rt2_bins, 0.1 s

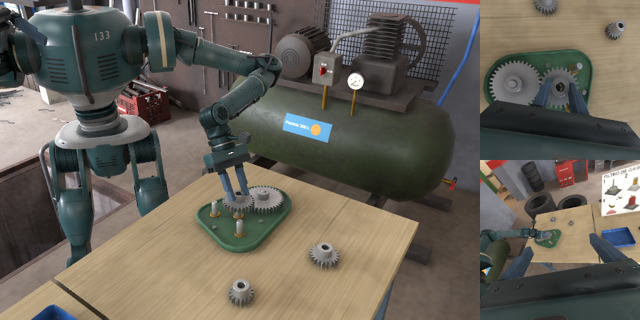R 357 -84 469, 47 72 -50, 79 -60 -11, 110. L 423 350 84, 50 18 -85, 36 -93 2, 33. Base. Camera 1238 142 671, -84 22 -50, 25 97 0

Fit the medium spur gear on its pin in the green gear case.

0 128 128 128 128 128 128 0 128 128 124 128 128 128 255 128 128 128
